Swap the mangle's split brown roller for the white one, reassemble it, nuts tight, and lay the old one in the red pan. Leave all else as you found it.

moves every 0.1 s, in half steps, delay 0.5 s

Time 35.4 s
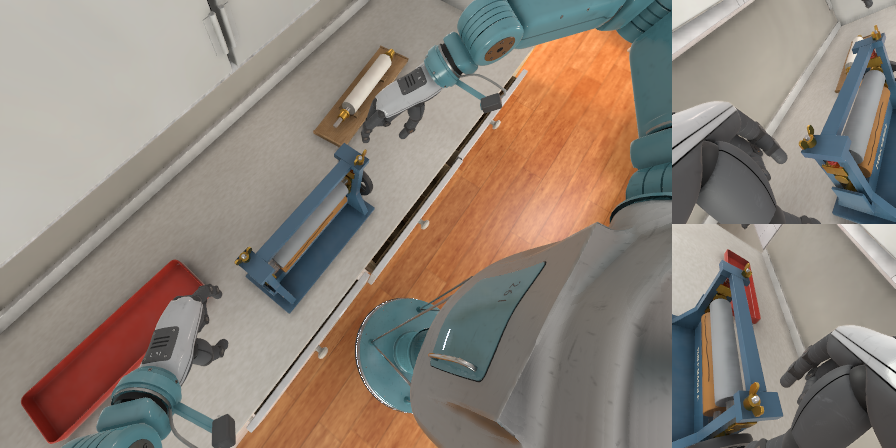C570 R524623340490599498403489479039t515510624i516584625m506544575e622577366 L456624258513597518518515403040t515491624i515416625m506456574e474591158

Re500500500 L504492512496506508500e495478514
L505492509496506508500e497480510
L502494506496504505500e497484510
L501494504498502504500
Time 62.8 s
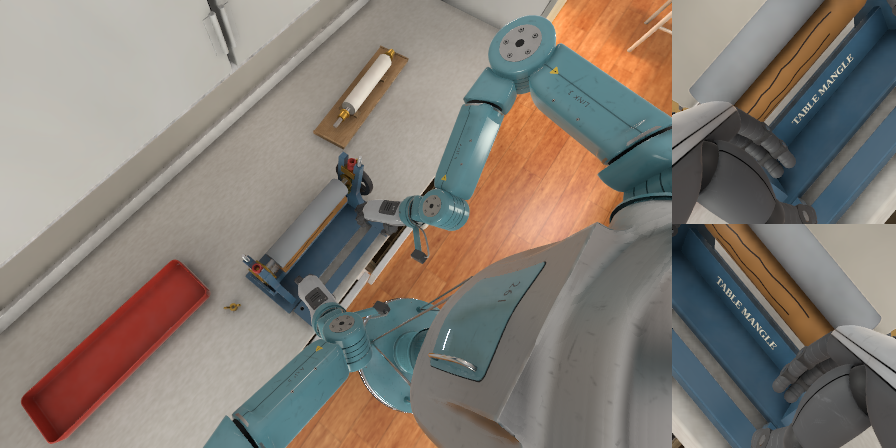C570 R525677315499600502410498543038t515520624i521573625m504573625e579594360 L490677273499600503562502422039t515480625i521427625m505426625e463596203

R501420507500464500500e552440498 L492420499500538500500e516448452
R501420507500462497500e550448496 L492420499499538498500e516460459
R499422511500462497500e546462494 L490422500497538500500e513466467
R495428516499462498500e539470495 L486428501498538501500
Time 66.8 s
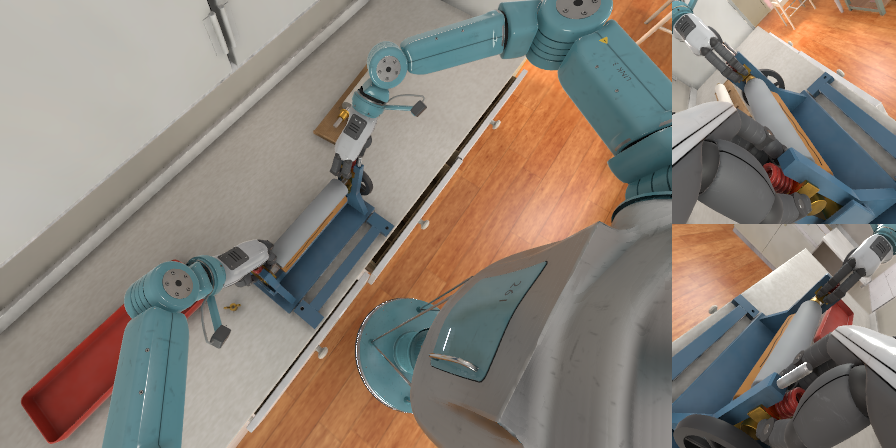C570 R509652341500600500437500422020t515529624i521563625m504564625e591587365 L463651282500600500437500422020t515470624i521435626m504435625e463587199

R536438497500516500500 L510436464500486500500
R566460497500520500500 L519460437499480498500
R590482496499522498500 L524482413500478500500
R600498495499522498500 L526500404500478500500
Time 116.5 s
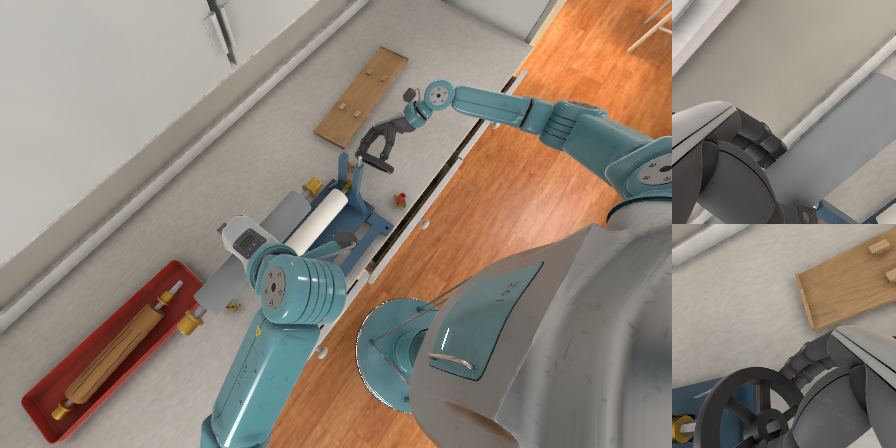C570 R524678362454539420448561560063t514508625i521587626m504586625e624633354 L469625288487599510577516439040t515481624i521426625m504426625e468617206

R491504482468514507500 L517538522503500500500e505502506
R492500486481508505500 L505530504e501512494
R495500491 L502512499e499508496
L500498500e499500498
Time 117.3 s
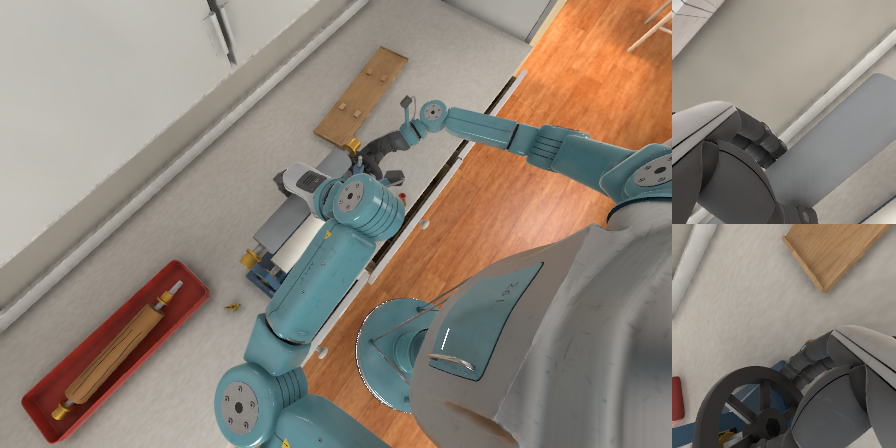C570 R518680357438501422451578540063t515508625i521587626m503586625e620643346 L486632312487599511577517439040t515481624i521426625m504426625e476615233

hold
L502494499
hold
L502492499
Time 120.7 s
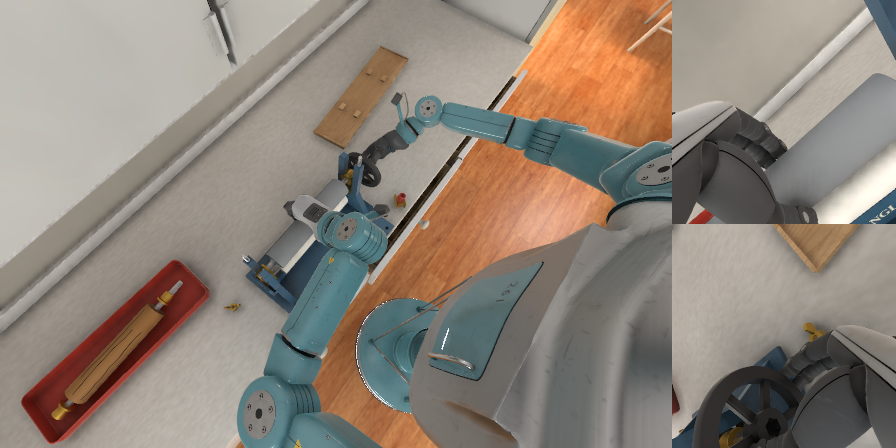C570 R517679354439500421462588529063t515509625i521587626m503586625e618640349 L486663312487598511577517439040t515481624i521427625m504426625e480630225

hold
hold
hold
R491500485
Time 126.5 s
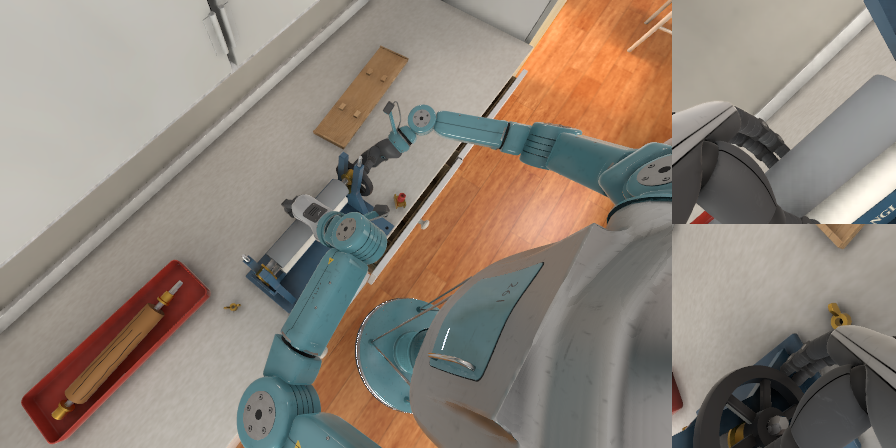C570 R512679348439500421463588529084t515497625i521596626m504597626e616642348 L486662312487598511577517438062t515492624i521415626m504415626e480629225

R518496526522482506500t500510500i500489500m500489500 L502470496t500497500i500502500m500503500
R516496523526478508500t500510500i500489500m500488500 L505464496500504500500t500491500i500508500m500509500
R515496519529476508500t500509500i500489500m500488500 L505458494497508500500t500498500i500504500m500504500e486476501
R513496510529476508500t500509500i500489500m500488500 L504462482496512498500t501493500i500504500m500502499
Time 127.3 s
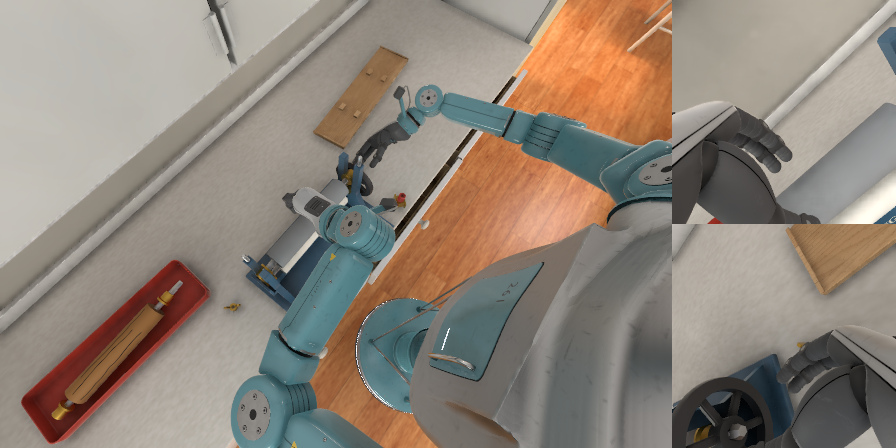C570 R521678359451513414453579538061t515508625i521584626m504584626e616639351 L487652311487599511575517437052t515487625i521420626m504421626e479626227

R516492482527474509500t500502500i500498500m500499500 L503510439498516497500t501494499i500505499m500503499
R517494479527474509500t501512498i500494499m500496499 L502512440496516498500t501484497i500511498m500506498
R517494479529476508500t500501500i500501500m500500499 L499512440497516500500t500499500i500499500m500499500
R518494481529476508500t500498500m500501500 L499512443496514498500t499504501i500496501m500498501
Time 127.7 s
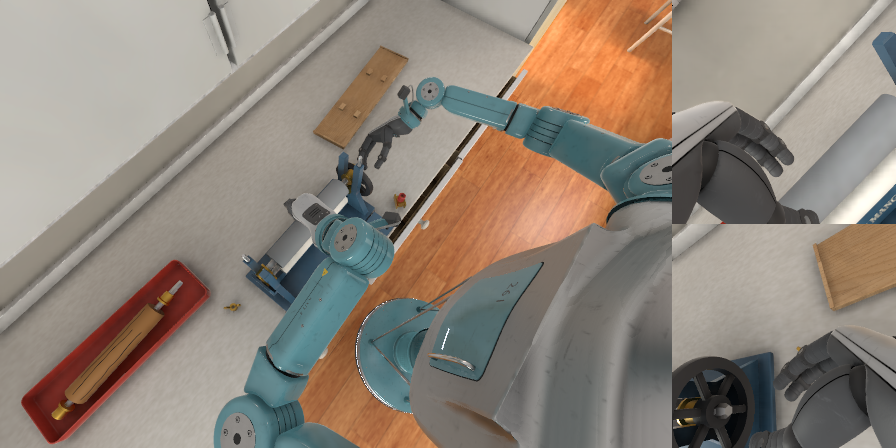C570 R524678359465529411441567545041t515518625i521575626m504574626e616636352 L488647303489599510568515429044t515484625i521424626m504425626e475623221

R520494480528476506500 L497514444496514498500m500497501
R518494478528476506500 L494518447496516498500e495484425
R517494479527476509500 L489520447496516498500
R517492479527476509500 L486524450496516498500
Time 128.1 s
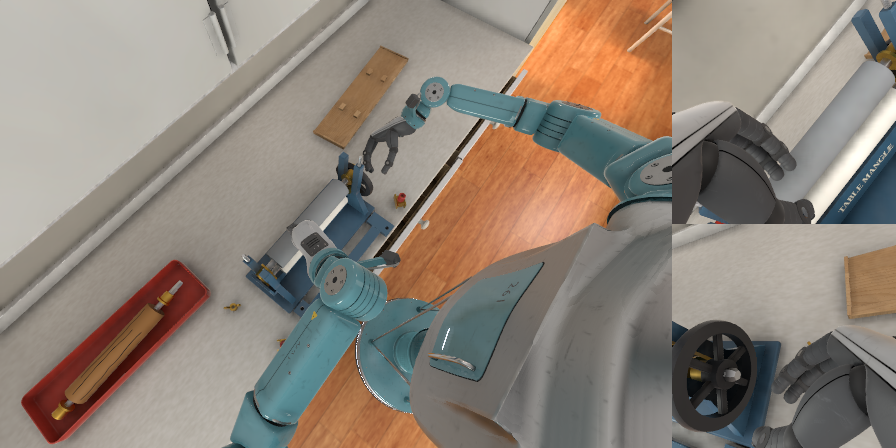C570 R528677355479546414429554546031t516524624i521569625m504571625e620634354 L489650291492599509560512421026t516473623i521433624m504430624e472624207

R520494480529476508500 L485526451498516497500
R518494478529476508500 L480528452498514497500
R518494478527476509500 L479530453496514498500
R520496477526476508500 L476532456496516498500
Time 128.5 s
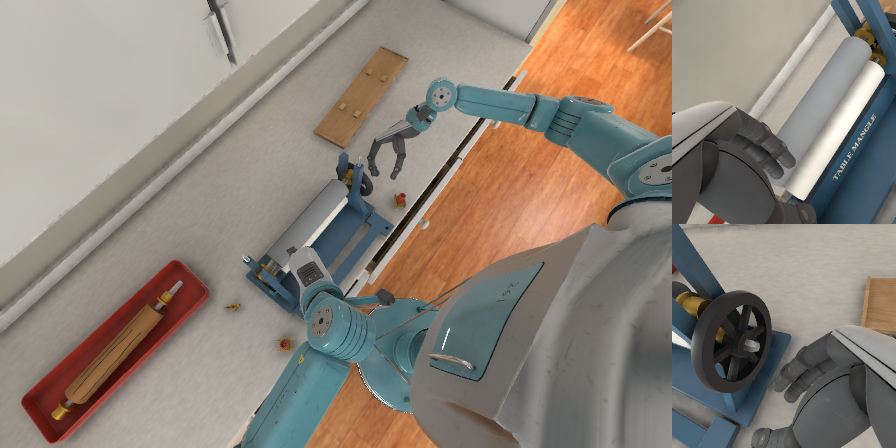C570 R533677351491562422419540542038t515520624i521573625m504573625e625631355 L488653279493599508551510414038t515479625i521427626m504427625e470622192

R518496478529476508500 L474532457496516498500
R518494478529474508500 L474534457497516500500
R520494477529474508500 L474536457497514500500
R520498480529476508500 L474536457498514497500
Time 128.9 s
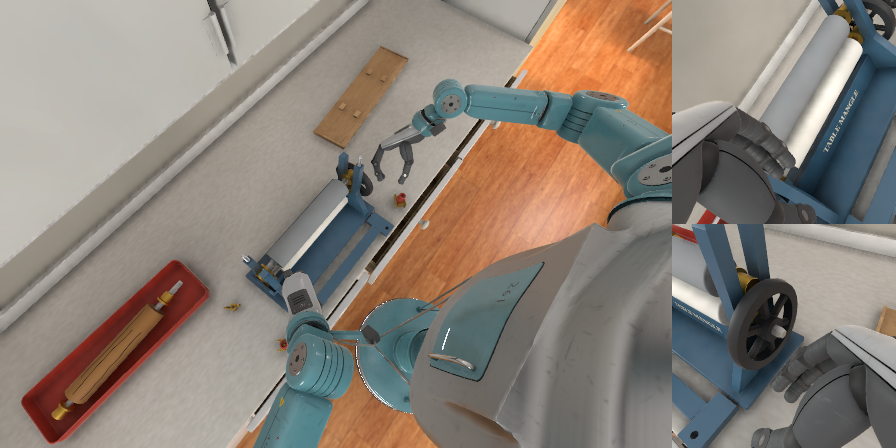C570 R537676347498577436410527534038t515520624i521573625m504573625e630628355 L484658269496600506541507409038t515479625i521427626m504427625e472618176

R517500479527476509500 L474534457498516497500
R514504482526476508500 L474534460497516500500
R512510486528476506500 L477534464497514500500
R507518489529476508500 L485536474496512498500
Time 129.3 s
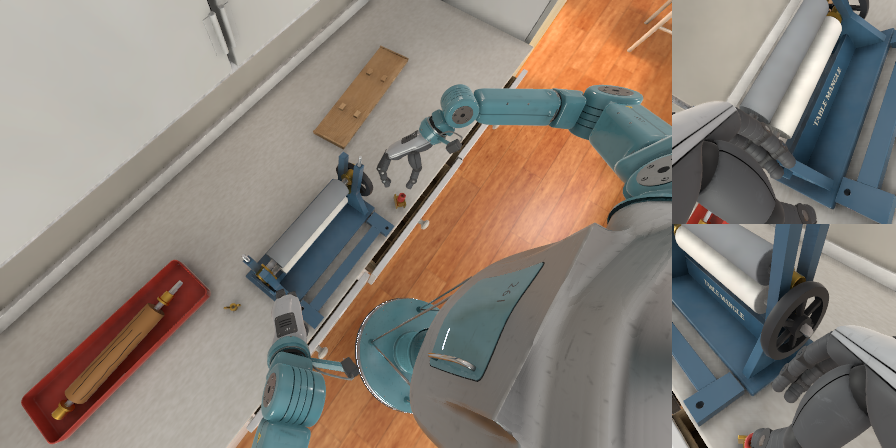C570 R541675343504589454404515522038t515520624i521573625m504573625e634625356 L479665260497600504530505405038t515479625i521427626m504427625e475613164

R504522492529476508500 L489536483496512498500
R502524493529476508500 L495536494499512498500
R500522497526478508500 L499534498499510498500
R500516497516486505500 L500522500
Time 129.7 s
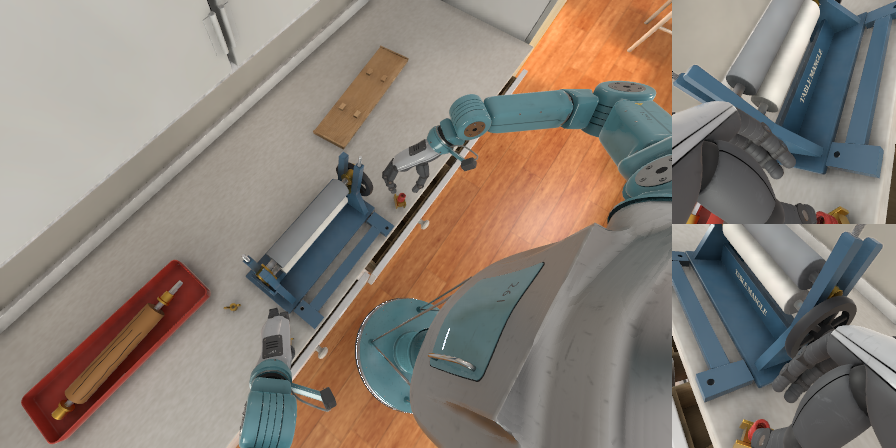C570 R545676340505596474400507507038t515520624i521573625m504573625e638623356 L474673251498600502519503402038t515479625i521427626m504427625e478608156

R502508499 L500510500
R500502500
hold
hold
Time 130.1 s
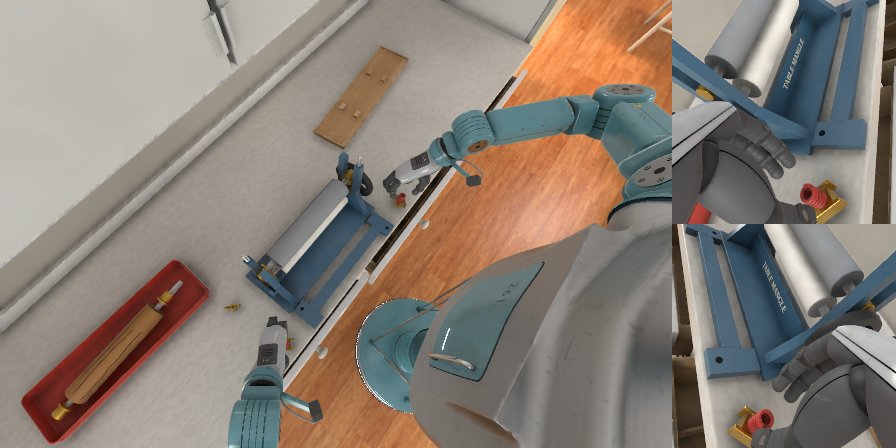C570 R545681339501600495401501490038t515520624i521573625m504573625e639624355 L472680248500600501511501401038t515479625i521427626m504427625e479608155

R501514502 L500514500
R500530503 L500528503
R500538503 L501538502
R500536500 L500536500
R502534499 L499536498
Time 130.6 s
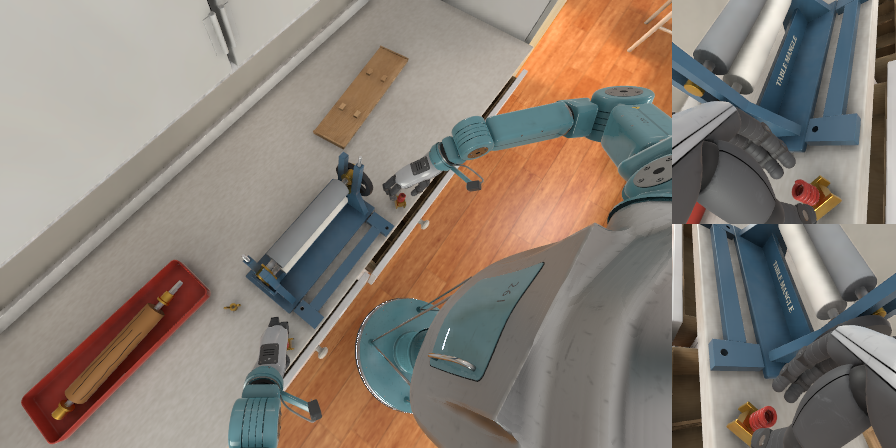C570 R545682339500600500401500486038t515520624i521573625m504573625e639625354 L472682248500600500510500400038t515479625i521427626m504427625e478610156

R500532500t500502500i500497500m500497500 L500532500t500496500i500504500m500503500
R498522501t500505500i500495500m500495500 L500520500t500494500i500506500m500505500
R500510500i500495500 L500508500t500494500i500506500m500505500
Rt500504500i500494500m500495500 L498502501500498500500t500495500i500506500m500505500
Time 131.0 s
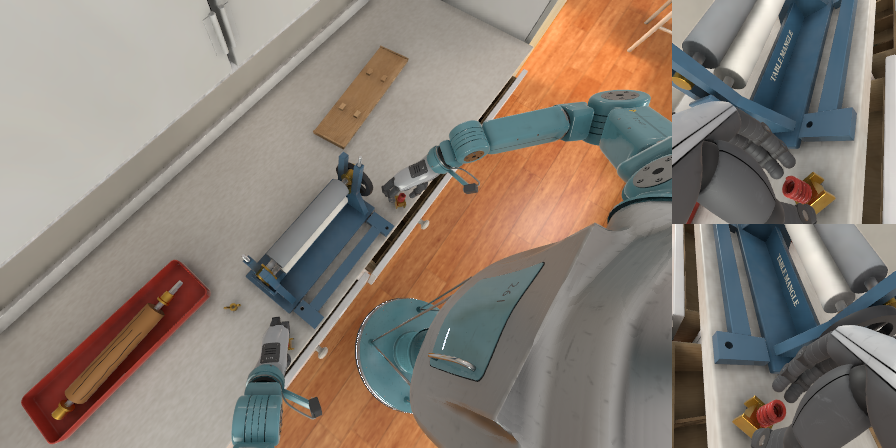C570 R545687339500600500401500486038t515520624i521573625m504573625e639627353 L472687248500600500510500400038t515479625i521427626m504427625e478612157

Rt500503500i500495500m500495500 Lt500495500i500506500m500505500
R500500500t500503500i500494500m500495500 L500500500t500495500i500501500m500505500
Rt500503500i500500499m500495500 Lt500499500i500502500m500501500
Rt499500500i500498500m500499500 Lt501489497i500508498m500503499
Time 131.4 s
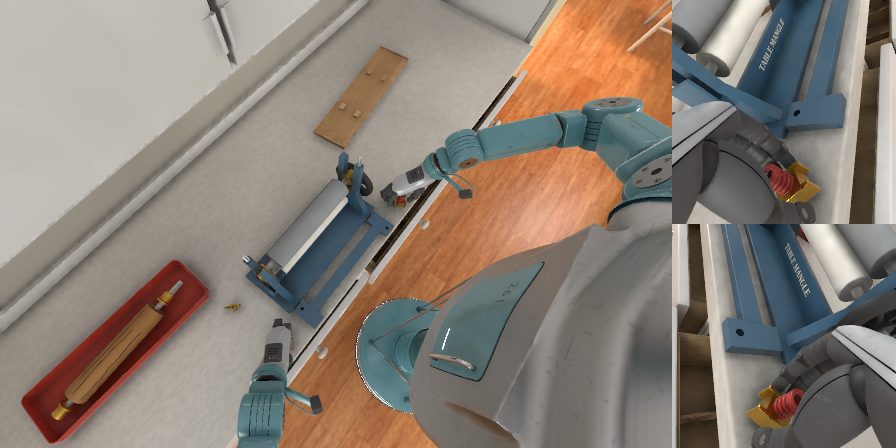C570 R545694339500600500401500486034t515522624i521571626m504570625e638629352 L472694248500600500510500400032t515476625i521430626m504430625e479615158

Rt501510498i500493498m500498499 Lt502480493i500515495m500506497
Rt502520494i499486496m500495497 Lt503473490i499518493m500509496
R500498500t502526491i499484494m500492496 L500498500
R500494500i499484494 L500492500i499518494m501509497
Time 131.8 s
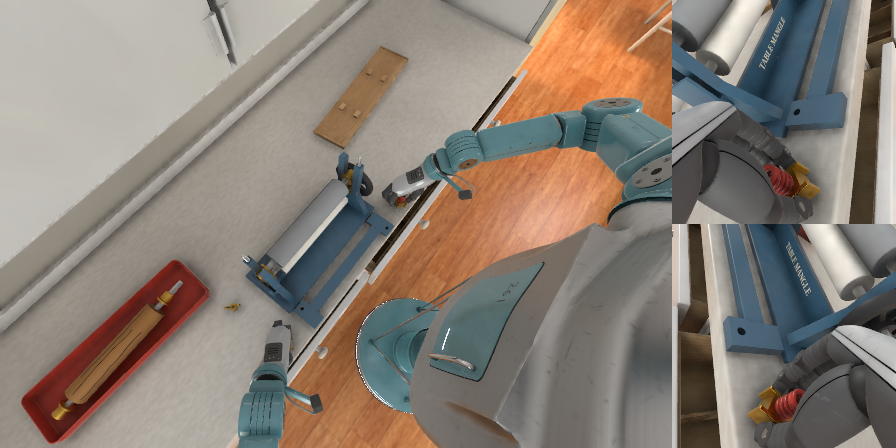C570 R545694339500600500401500486024t515526624i521565626m504565625e639629352 L472694248500600500511500401023t515473625i521435626m504435626e479615159

R500478500i499483494m500491497 L500478500500502500500
R500456500500496500500 L500458500500506500500
R500432500500490500500 L500432500500512500500
R498410501500484500500 L500410500500516500500
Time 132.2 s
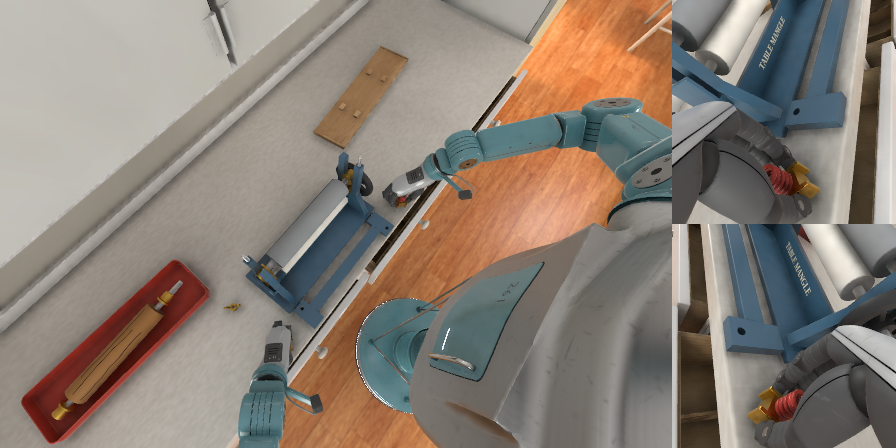C570 R545694339500600500401500486021t515527624i521563625m504564625e639629352 L472694248500600500511500401020t515471624i521436626m504435625e479615159

R498398501500480500500 L500398500500520500500
R500394500500478500500 L500394500500522500500
R500394500500478500500 L500394500499522498500
R500394500499478498500 L500394500499520498500
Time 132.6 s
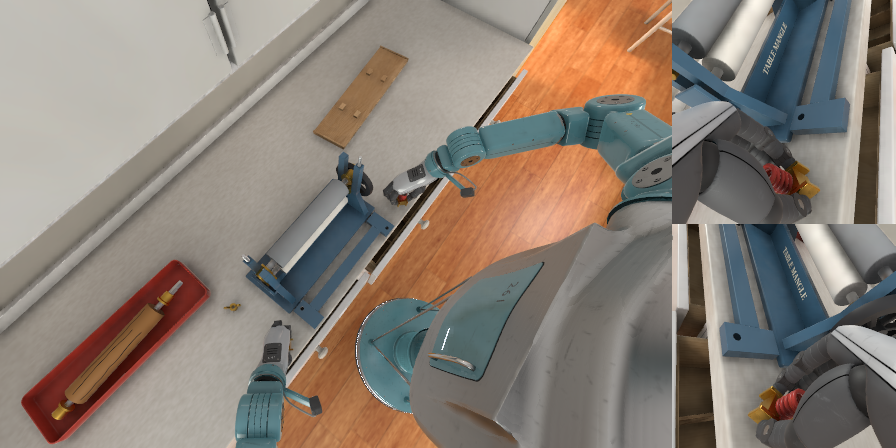C570 R545689339500600500401500485020t515528624i521563625m504563625e639627353 L472690248500600500509500400020t515471624i522436626m505435625e479613158

R500394500499480498500 L500394503500520500500e492468503
R499394498499480498500 L500394500500522500500
R497398500500478500500 L500398503499522498500
R490402500498478501500 L496404508499522498500
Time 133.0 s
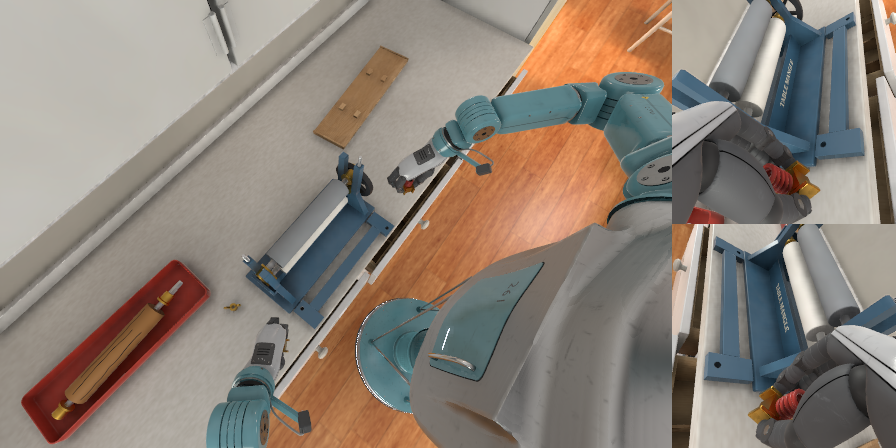C570 R545669339500600500404500472020t515528624i521563625m504563625e639618358 L472669248500600500495500400020t515471624i522436626m505435625e478605155

R478414502497480500500 L493416521500522500500
R466430501499480498500 L491428535500520500500
R448446502500478500500 L488446550499520498500
R431462503500478500500 L482462565499520498500
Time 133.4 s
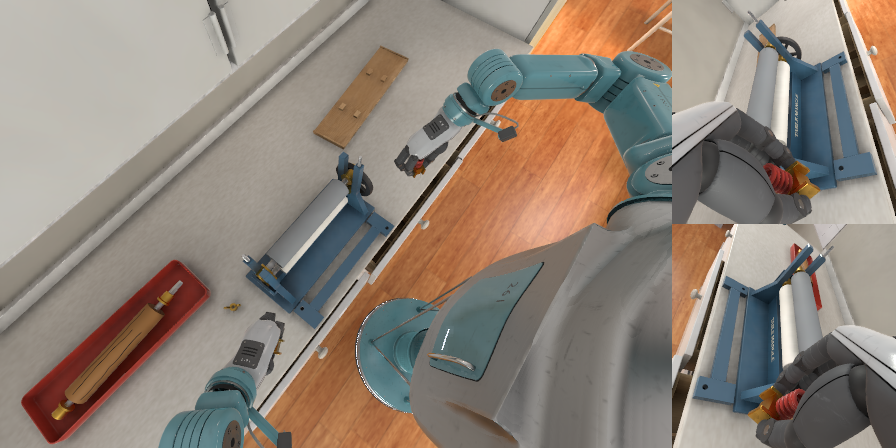C570 R545647339501600500409501458020t515528624i521563625m504563625e635612361 L472647248500600500480500402020t515471624i522436626m505435625e477598154

R417476504500480500500 L477476578500522500500e465498598
R405488505500480500500 L474488591500522500500e471498606
R402500505500480500500 L475498595500520503500e479500610
R406508503500480500500 L477508591500520503500e488500605
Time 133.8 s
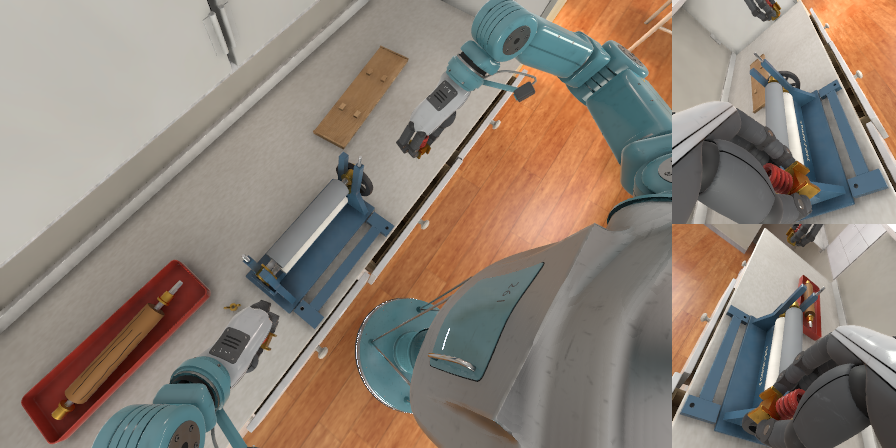C570 R541629339501600499417500444020t515528624i521563625m504563625e623611364 L471629252500600500465500406020t515471624i522436626m505435625e472596162

R428520502501482502500 L483520569500518500500
R460538501501486502500 L491538537500516500500
R487540500501490502500 L497540512501510502500
R497524500 L500524503501504502500
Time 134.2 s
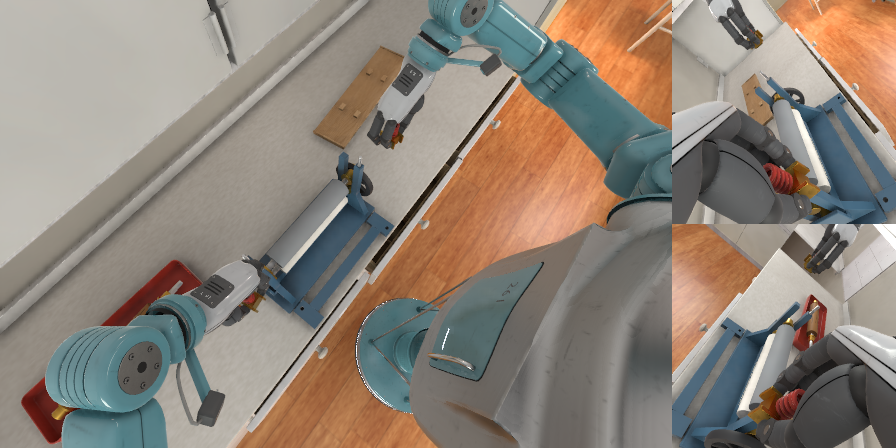C570 R525623340501600499427500432020t515528624i521563625m504563625e601610364 L467623267501600499450500413020t515471624i522436626m505435625e465596182

R500508500
hold
hold
hold
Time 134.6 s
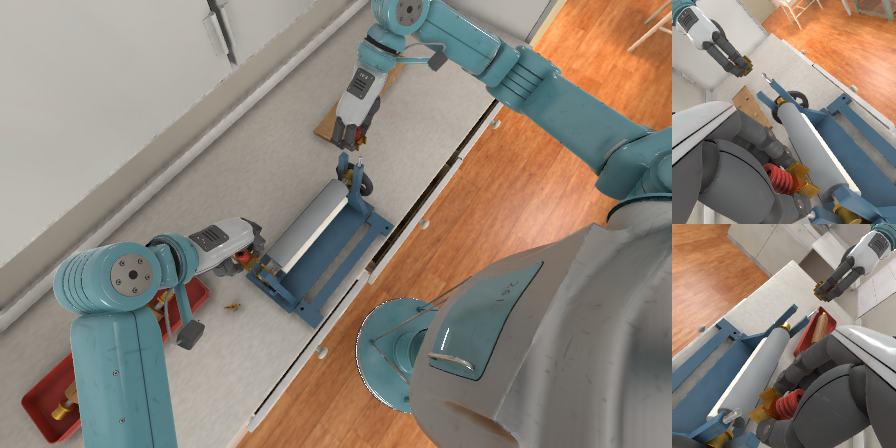C570 R510628341502600499436501423020t515528624i521563625m504563625e585610360 L463628282501600498439499421020t515471624i522436626m505435625e463598200

R502500499502498499500 L502502499502496499500
R502506499502496496500 L502508499503494498500
R502526499 L500528497503494498500
R500548500502500499500 L499548498
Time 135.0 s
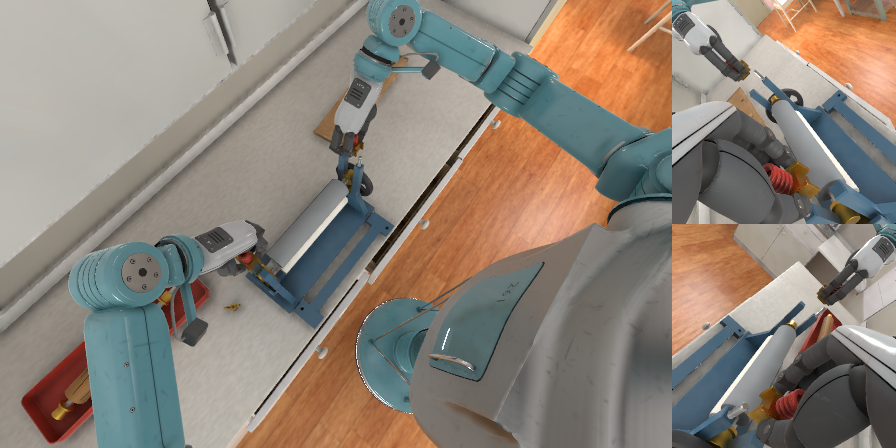C570 R509631341501600500438500421020t515528624i521563625m504563625e585612360 L463631282500600498438499422020t515471624i522436626m505435625e463599200

R500562500 L500560500
R500564500 L501562502t504474490i498519493m500510496
R500562500 L500562500
R500556500 L502558499
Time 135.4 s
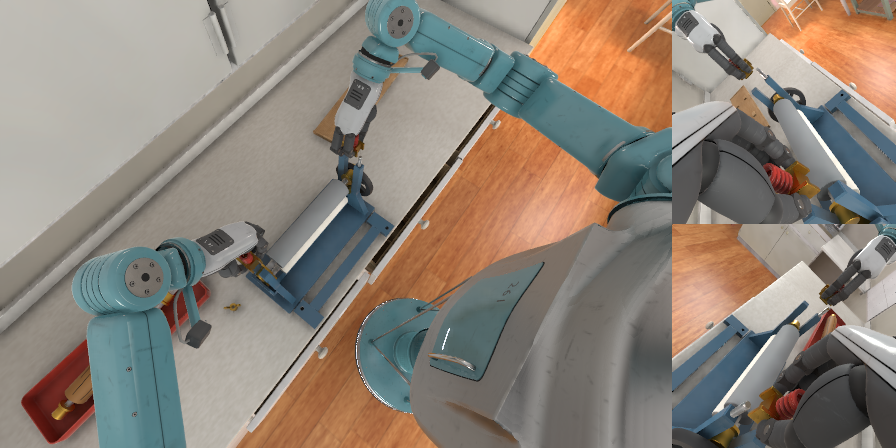C570 R510632341503600500439502420020t515528624i521563625m504563625e585611359 L463632282501600500440500420020t515471624i522436626m505435625e464600199

R500544500 L502546499
R500532500t501518495i500486496m501493498 L500534500t503480493i500515495m500507497
R502518499t500506499i500495499m500498499 L500518500t501493498i500505499m500502499e500500497
R502508499t500499500i500501500m500501500 L500508500t500501500i500499500m500499500
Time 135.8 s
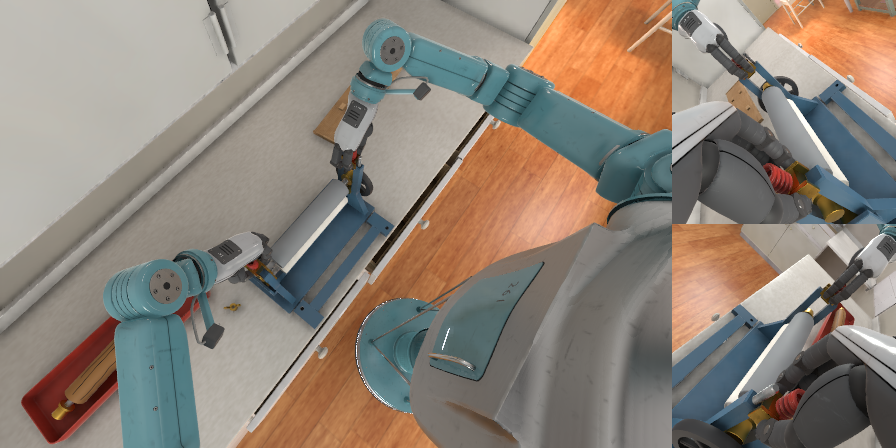C570 R509645341503600501439503421020t515528624i521563625m504563625e587617358 L463645282501600500440501420020t515470624i521436626m504435625e464606197

Rt500499500 Lt500501500i500498500m500499500
Rt500499500i500502500m500502500 Lt500501500i500498500m500498500
Rt500498500i500502500m500502500 Lt500502500i500498500m500498500
Rt500495500i500506500m500506500 Lt500505500i500495500m500494500
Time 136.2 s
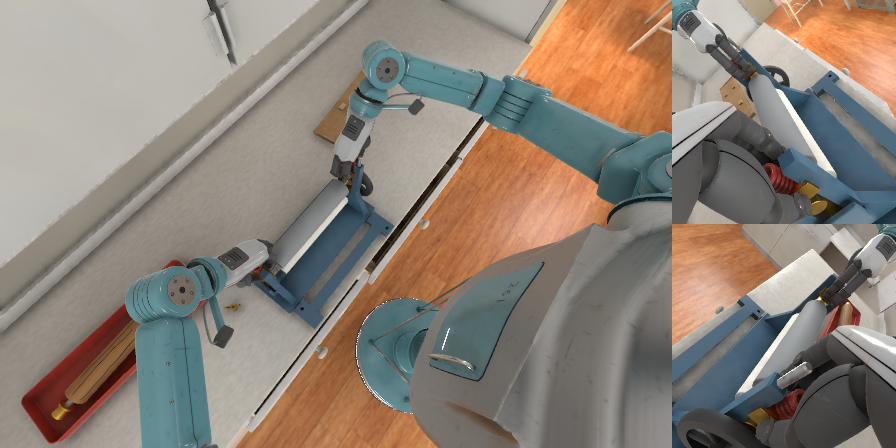C570 R509654341503600501439503421020t515528624i521563626m504564626e588621357 L463654282501600500440501420020t515471624i520436626m504436625e466610197

R500500500t500494500i500507500m500507500 Lt500507500i500494500m500494500
Rt500497500 Lt500505500
hold
R500488500 L500490500i501499499
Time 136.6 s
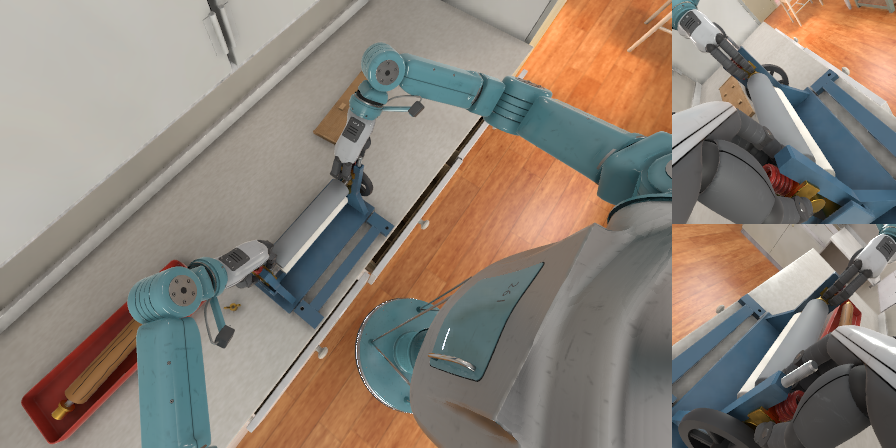C570 R510654341503600501439503421025t515525624i521565626m504565625e589622357 L463654282501600500440501420025t515473624i520433626m504433625e465610197

R500462500 L499462498
R497436500e489466511 L499438498
R497426500 L499428498
R497426500500502500500 L500428500500498500500
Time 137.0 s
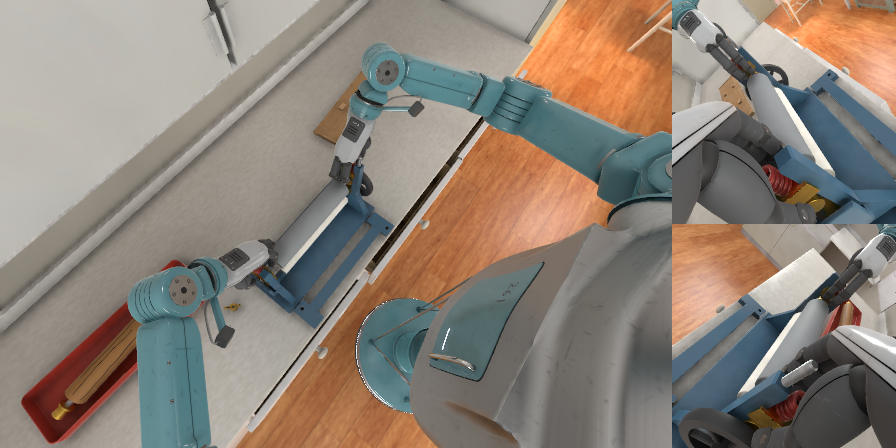C570 R510654341503600501439503421037t515521624i521572626m504572625e589622357 L463654282501600500440501420037t515479624i520428626m504427625e465610197

R499426498500508500500 L500426500500492500500
R502430493500516500500t500498500i500502500m500502500 L503430498500484500500t500501500i500499500m500499500
R514442482500528500500 L518442491500474500500
R527462466500536500500 L538460483500466500500m500499500
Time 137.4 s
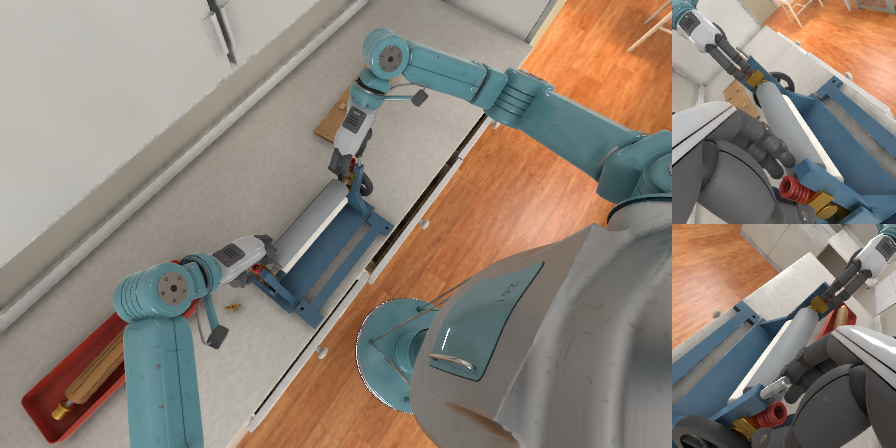C570 R509645341503600501439503421037t515521624i521573626m504573625e588618358 L463645282501600500440501420038t515480624i521427625m504427625e465607197

R542484450500538500500 L559478475500464500500e503484445
R549498442498538501500 L569494469500464500500e506488442
R547508440498538501500 L569508469499462498500e507492447
R541518448500538500500 L563518474500462497500
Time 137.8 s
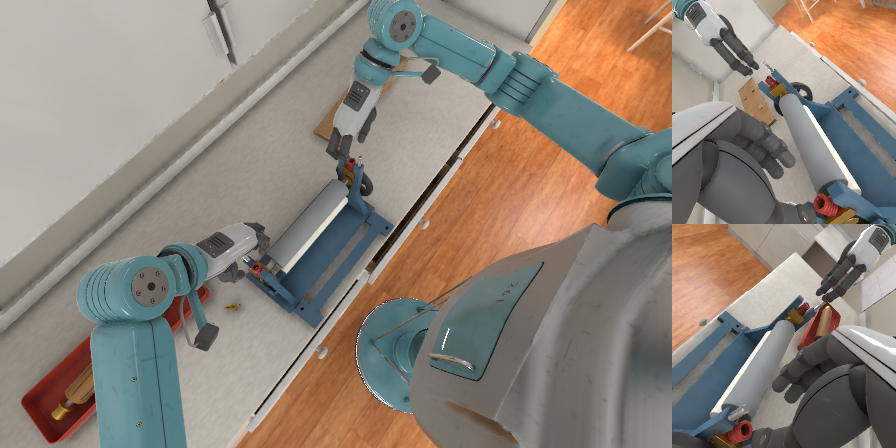C570 R509630340503600501433503426039t515520624i521574626m504574626e586611360 L463631282501600500447501415039t515480624i521426625m504426625e464601197

R532532457500538500500 L552532479500462497500
R523544467498540501500 L540544486500462500500
R514560476498540501500 L529560492499462498500
R508572484500538500500 L519570498499462498500
